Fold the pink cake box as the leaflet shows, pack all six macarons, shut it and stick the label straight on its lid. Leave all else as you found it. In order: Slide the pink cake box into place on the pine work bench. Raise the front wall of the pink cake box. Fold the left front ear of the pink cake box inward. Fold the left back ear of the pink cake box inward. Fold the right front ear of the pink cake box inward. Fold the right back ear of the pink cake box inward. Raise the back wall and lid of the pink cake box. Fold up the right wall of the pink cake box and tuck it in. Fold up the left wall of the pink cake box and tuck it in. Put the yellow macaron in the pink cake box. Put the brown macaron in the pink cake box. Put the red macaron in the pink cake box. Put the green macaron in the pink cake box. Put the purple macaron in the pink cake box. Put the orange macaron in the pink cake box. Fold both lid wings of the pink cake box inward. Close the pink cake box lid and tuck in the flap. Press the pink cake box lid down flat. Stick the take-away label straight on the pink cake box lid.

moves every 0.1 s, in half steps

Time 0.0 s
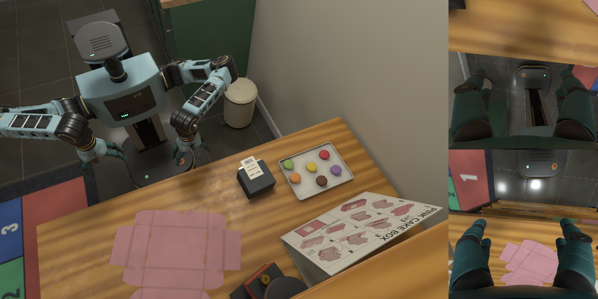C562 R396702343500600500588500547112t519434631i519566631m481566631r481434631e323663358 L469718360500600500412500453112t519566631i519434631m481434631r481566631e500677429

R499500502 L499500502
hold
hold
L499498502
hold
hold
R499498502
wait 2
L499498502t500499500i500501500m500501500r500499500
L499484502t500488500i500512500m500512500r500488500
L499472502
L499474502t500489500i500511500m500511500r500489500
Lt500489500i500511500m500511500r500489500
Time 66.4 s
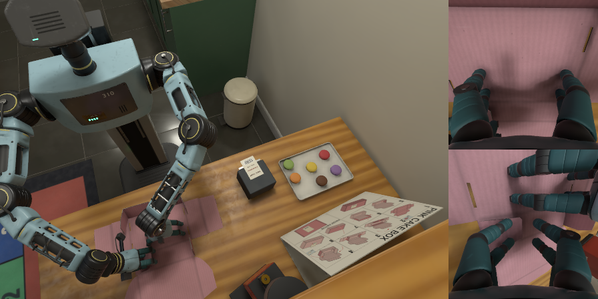C562 R435741267545588515584453526031t518475632i519523631m481523631r481477632e348674299 L446748289500600500595500530112t518566631i519434631m481434631r481566631e481658348

R504510501t500501499r500498500 Lt500497501
R487466495 Lr500494503
R471436491499500504500t500501500 Li500505502
R456432485496500511500r500500499 Lm500505502
R452456486493500523500 Lr500494502
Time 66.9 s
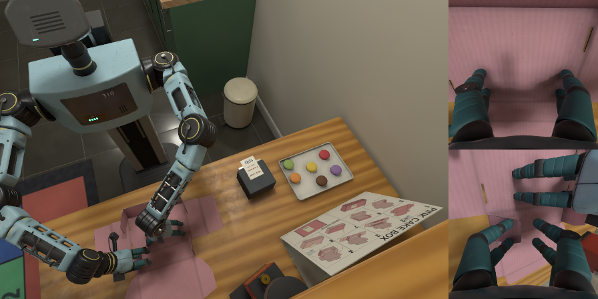C562 R430734265542590513586457527029t518477631i519523631m481523631r481476631e345670298 L446748289500600500595500530112t519566631i519434631m481434631r481566632e481659348

R456486485491500533500r500502500
R465504486489500539500r500501500 Li500504501
R468514488488500542500t500499500
R472520489488500542500
R477530493487500544500e560490506
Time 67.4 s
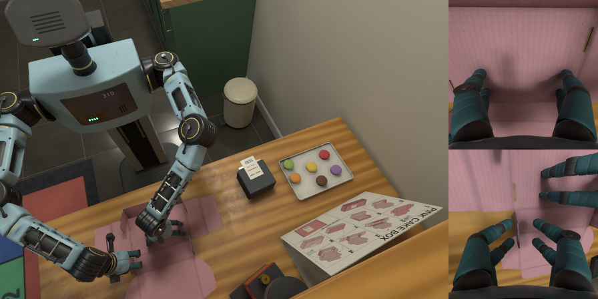C562 R422736262515599505594484529030t518477631i519523631m481523631r481477631e349664298 L446748289500600500595500530112t519566631i519434631m481434631r481566631e481659348

R484534498489500541500e563494509
R491524501492500527500
R497512501 Lr500493502
hold
R500502500499500502500
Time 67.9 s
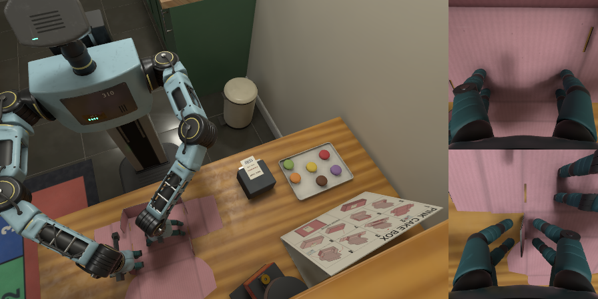C562 R420740262500600501596500529030t518477631i519523631m481523631r481477631e357664299 L446748289500600500595500530112t519566631i519434631m481434631r481566631e481658348

hold
hold
R500500500 Li500504502r500494502
Lt500497501
hold
R498500499
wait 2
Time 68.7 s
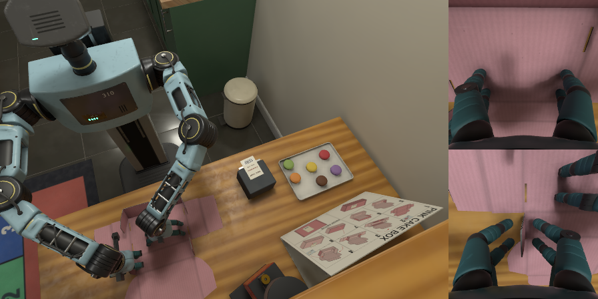C562 R420740262500600500596500529030t518477631i519523631m481523631r481477631e357664299 L446748289500600500596500530112t519566631i519434631m481434631r481566631e481658348

hold
Rt500505500i500494500m500495500r500505500 Lm500504501
hold
Rt500505500i500494500r500505500
Rt500505500i500494500m500495500r500505500
Rt500505500i500494500m500495500r500505500 Lt500496501
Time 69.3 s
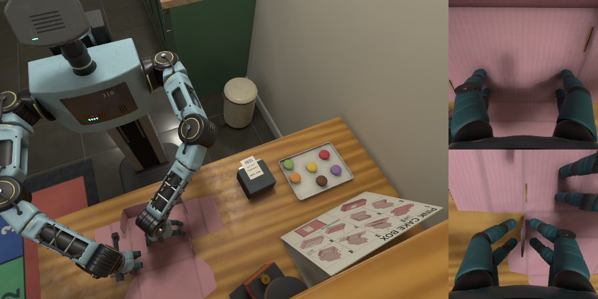C562 R420740262500600500596500529018t518483631i519516631m481518631r481482631e357664299 L446748289500600500596500530112t519566631i519434631m481434631r481566631e481658348

Rt500505500i500494500m500495500r500505500 Lm500504502
Rt500505500i500494500m500495500r500505500
Rt500505500i500494500m500495500r500505500
Rt500505500i500494500m500495500r500505500 Li500505501
Rt500505500i500495500m500495500r500505500 Lm500505502
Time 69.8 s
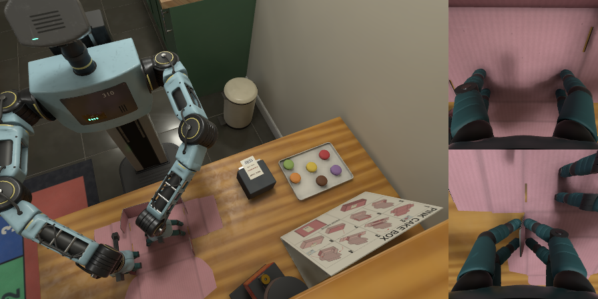C562 R420740262500600500596500529001t518490631i519508631m481511631r481490631e357664299 L446748289500600500596500530112t519566631i519434631m481434631r481566631e481658348

Rt500505500m500495500r500505500 Lr500494503
Rt500500499i500499499m500495500r500505500 Li500505502
Rt500503498i500494497m500497498r500503498 Lt499497502
Rt500507497i500488495m500492496r500508496
Rt500511495i500483492m500488493r500513493 Lr500494502
Ri500483492m500487494r500514493 Lt500497501
R500498500
